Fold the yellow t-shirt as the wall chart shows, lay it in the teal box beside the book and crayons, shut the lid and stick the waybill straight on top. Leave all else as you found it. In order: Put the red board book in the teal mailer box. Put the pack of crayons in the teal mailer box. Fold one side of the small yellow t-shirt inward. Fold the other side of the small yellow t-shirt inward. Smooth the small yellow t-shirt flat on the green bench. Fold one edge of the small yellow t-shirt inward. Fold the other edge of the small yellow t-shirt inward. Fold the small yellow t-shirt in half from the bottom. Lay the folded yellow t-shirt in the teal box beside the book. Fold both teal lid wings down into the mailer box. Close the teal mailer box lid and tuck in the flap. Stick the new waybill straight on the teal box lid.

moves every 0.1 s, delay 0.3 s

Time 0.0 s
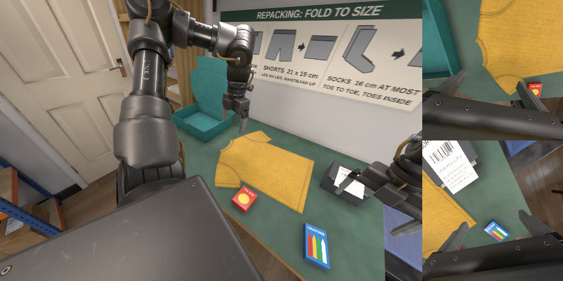C539 R603596291500600500547500412110e584498231 L527584376500600500547500412110e467499363 E561539

hold
E492500
E472501
E442503
E409504
E378506
E355507
E341508
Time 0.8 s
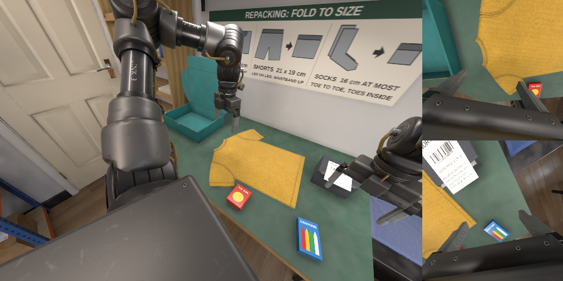C539 R597596300500600500555500416110e583498238 L513584378500600500555500416110e455499359 E556539

E338508
E345507
E361506
E387505
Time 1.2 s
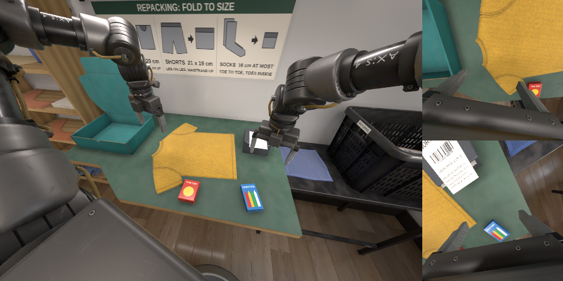C541 R545595339500600500590500457110e566497280 L433583362500600500590500457110e393498316 E524541

E418504
hold
hold
hold
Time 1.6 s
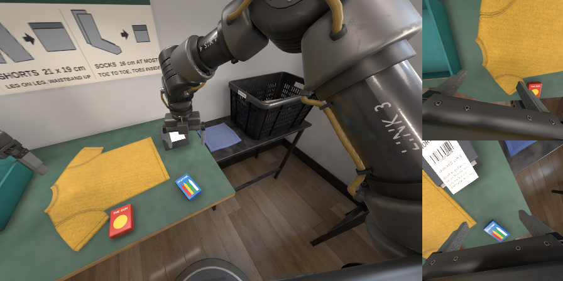C542 R474594345500600500599500517110e524497308 L369583299500600500599500517110e363497238 E489543

hold
hold
hold
hold
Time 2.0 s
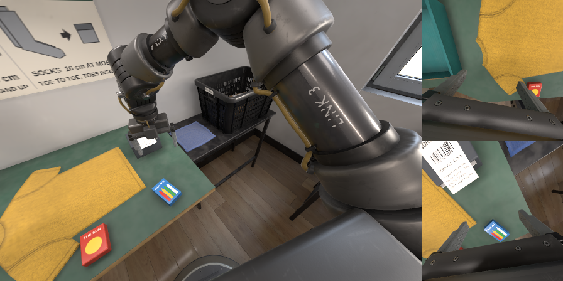C543 R455594339500600500595500532110e511497311 L359583277500600500595500533110e363497216 E480543

R500499500 L500499500
R500497500 L500497500
R500493500e500493500 L500493500e500493500
R501488500e500488501 L501488500e500488500
R501483500e500482501 L501483500e499482500
R501480499e500479500 L501480500e499480500
R500475500e500476499 L500475500e500476500
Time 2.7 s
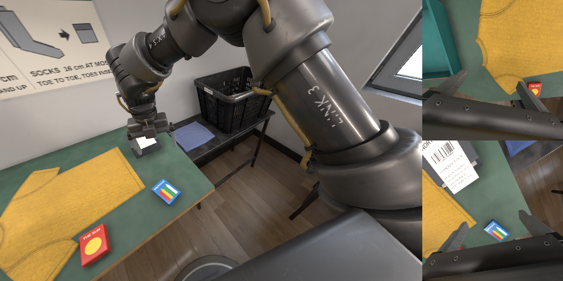C543 R455594339500600500594500533110e511496310 L359582277500600500594500533110e363497216 E480543

R500471500e501474498 L500471500e502474499
R500472500e501475499 L500472499e502474499
R500473500e501475499 L500473500e501475500
R500476500e500476500 L500476500e500476500
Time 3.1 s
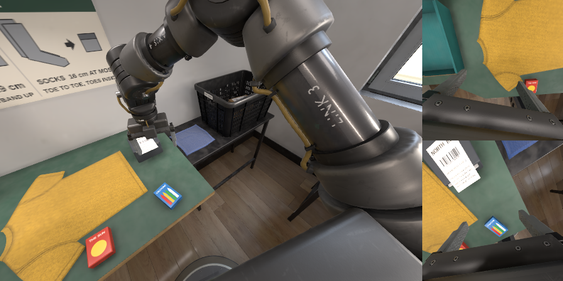C543 R455594339500600500595500533110e511496311 L359582277500600500594500533110e363497216 E480543

R500476500e500476500 L500476500e500476500
R500477500e500476500 L500477500e500476500
R501477500e500477500 L501477500e500477500
R501478500e500478500 L501478500e500478500
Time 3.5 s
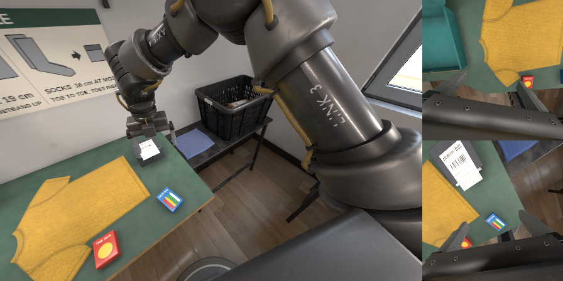C543 R455592339500600500595500533110e511496310 L359581277500600500594500533110e363496216 E480543

R500479500e500479500 L500479500e500479500
R500479500e500479500 L500479500e500479500
R500479500e500478500 L500478500e500478500
R500477500e500477500 L500476500e500477500
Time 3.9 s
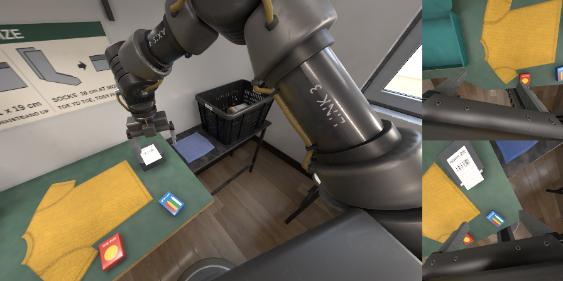C543 R455592339500600500595500533110e511495310 L359581277500600500594500533110e363495216 E480543

R500476500e500477500 L500476500e500477500
R500477500e500477500 L501477500e500477500
R501477500e500477500 L501477499e500477500
R501478500e500477500 L500478500e500477500
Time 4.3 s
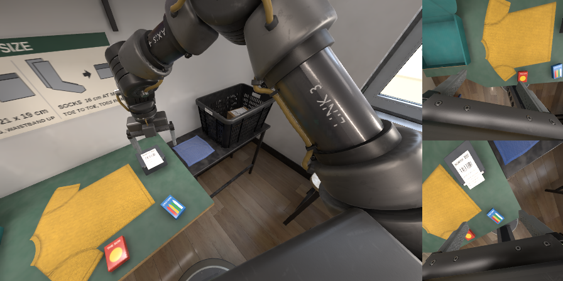C543 R455593339500600500595500533110e512496310 L359581277500600500594500533110e364496216 E480543

R500478500e500477501 L500478500e499478500
R500476500e500476500 L500476500e500477500
R500477500e500477500 L500477500e500477500
R500477499e500477500 L500477500e500477500
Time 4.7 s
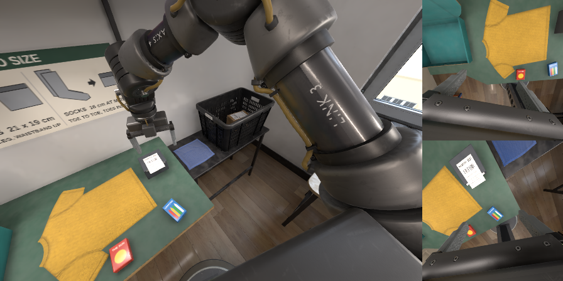C543 R455593339500600500595500533110e512495310 L359581277500600500594500533110e363495216 E480543

R501477499e500477500 L501477500e500477500
R500477500e500477500 L501477500e500477500
R501478500e500478500 L500478500e500478500
R500478500e500478500 L500477500e500478500
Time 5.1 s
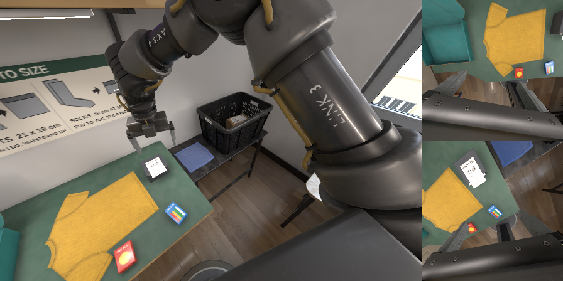C543 R455593339500600500595500533110e511496310 L359581277500600500594500533110e363496216 E480543

R500477500e500477500 L500477500e500478500
R500477500e500477500 L501478500e500477500
R501479500e500478501 L501480499e499478500
R501483500e499480502 L500483500e498480501
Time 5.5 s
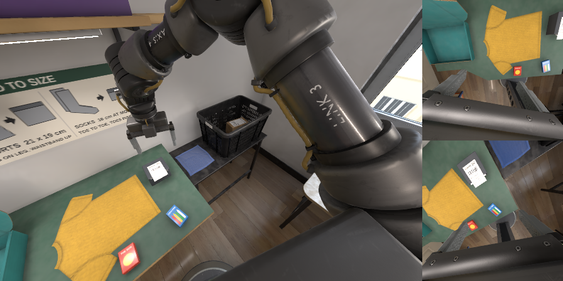C543 R455593339500600500595500533110e511496310 L359581277500600500594500533110e363496216 E480543

R500488500e499485502 L500487500e498485501
R500493500e499491501 L500492500e499491500
hold
hold
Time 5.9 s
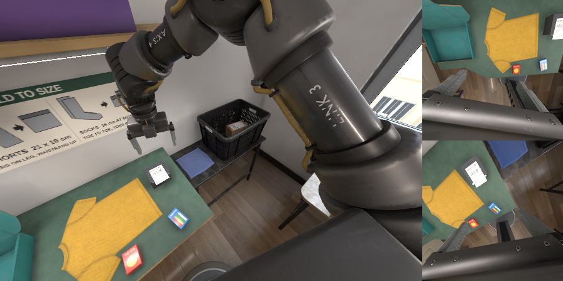C543 R455593339500600500595500533110e511496311 L359582277500600500594500533110e363497216 E480543

hold
hold
L499501500
L497505500502501500500
L494510501503502500500
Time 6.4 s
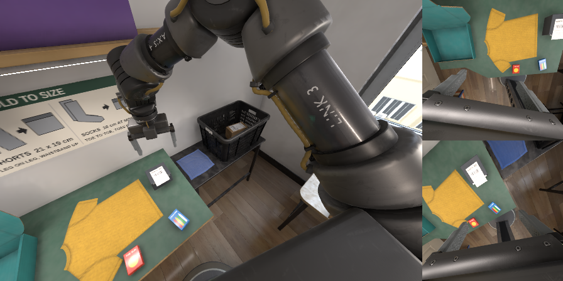C543 R455594339500600500594500533110e511497311 L359583276500600500594500533110e363497216 E480543

L491515501505503500500
L488520500506503501500
L486526500508504501500
L486530501510504502500
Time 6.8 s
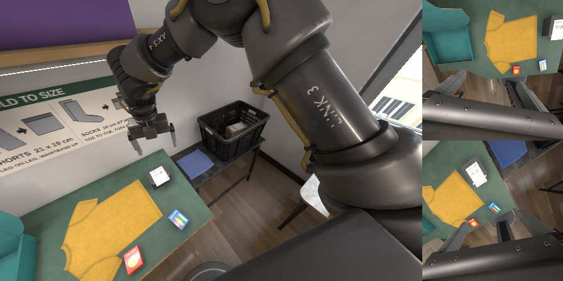C543 R455594339500600500595500533110e511497311 L357586277500600503595499531110e360500214 E480543

L486535501511505502500
L487539502512504502500
L488543503513504502500
L491546504514503503500
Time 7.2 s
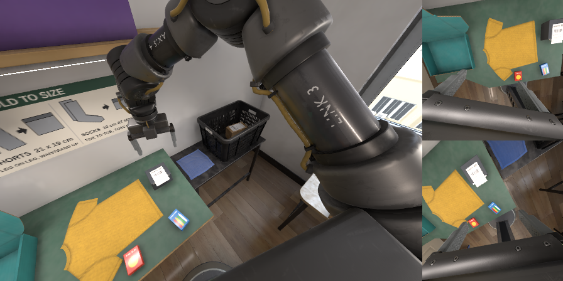C543 R455594339500600500595500533110e511497311 L352595277499599514597497526110e356508209 E480543

L495548505515502504500
L499549507515501505500
L505550507515500505500
L509551507515498506500
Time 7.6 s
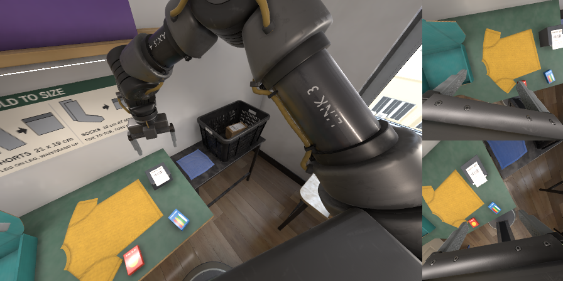C543 R455594339500600500595500533110e511497311 L348612278498595530598496521110e349525200 E480543

L515550508514496505500
L519549508513495505500
L525546508511493505500
L529543506509491505500
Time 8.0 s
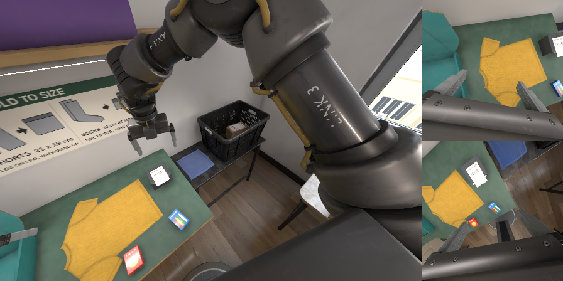C543 R455594339500600500595500533110e511497311 L350634281490586550598498522110e347558188 E480543

L535540505507490504500
L538536503505490503500
L542533501503489502500
L545530500501489501500
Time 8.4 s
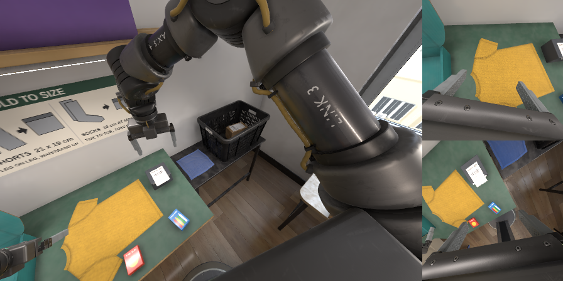C543 R455594339500600500595500533110e511497311 L359649284481579559595501530110e351579184 E480543

L547526499498489500500
L549522498496490498500
L550517497495491497500e546549508
L549514496494492496500e547544507
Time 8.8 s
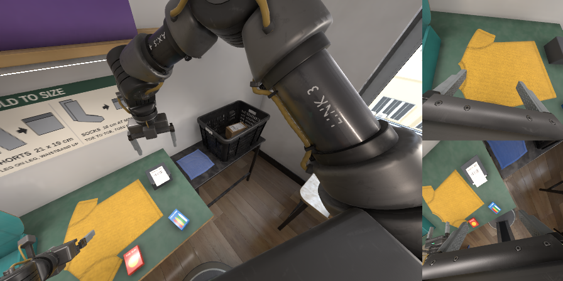C543 R455594339500600500595500533110e511497311 L375662284471576558590501543110e365606181 E480543

L549512495494493495500e547539508
L546508495493495495500e541532511
L543505495493496495500e539527511
L539503495493497495500e535522510
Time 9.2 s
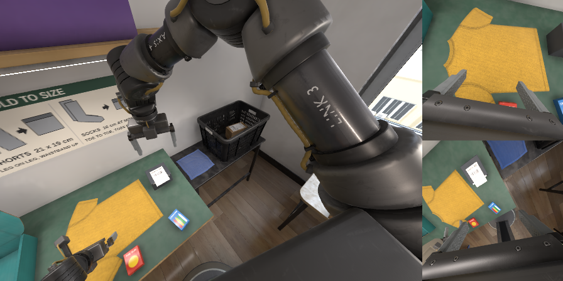C543 R455595339500600500595500533110e511497311 L394669282468581548584501554110e383626184 E480543

L534501496494497495500e531518509
L529501496495498496500e526514508
L523500497496499497500e521510506
L517500498497500497500e515507505
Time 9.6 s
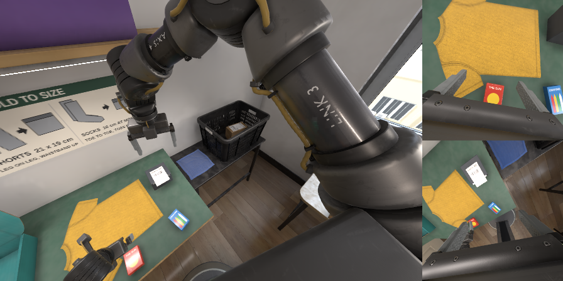C543 R455594339500600500595500533110e511497311 L412671280472588538581501558110e401638188 E480543

L510499499e509504503
L505499499e504502501
hold
L500500500
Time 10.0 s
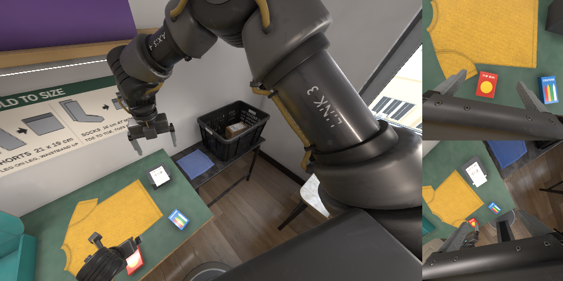C543 R455594339500600500595500533110e511497311 L419671279475591534581500559110e407642190 E480543

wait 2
E506499
E525496
E555493
E589488
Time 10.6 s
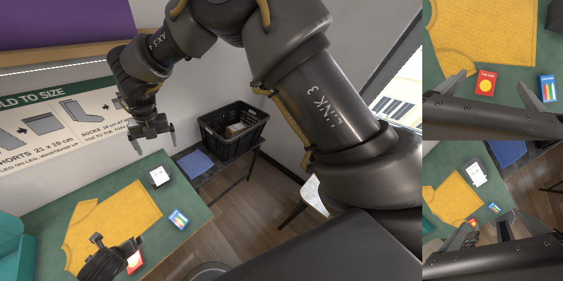C543 R455594339500600500595500533110e511497311 L419671279475591534581500559110e407642190 E480543

E620484
E641482
E650481
E646481
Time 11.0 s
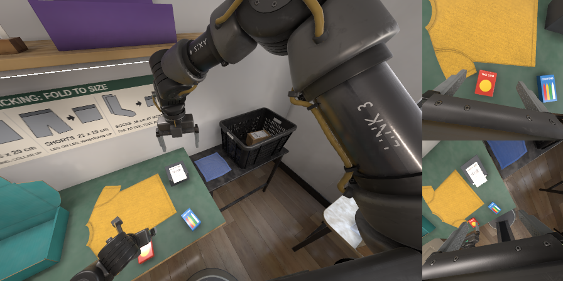C541 R490595347500600500600500503110e535497304 L438671301487591540595500532110e400643220 E497541

E629483
E603486
E567491
hold
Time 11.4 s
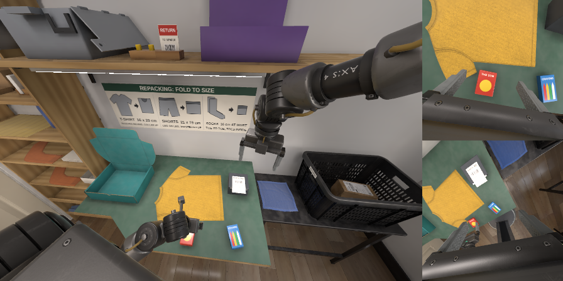C537 R553597335500600500587500451110e569499275 L485673322509591541598500478110e410644273 E528537

hold
hold
hold
hold
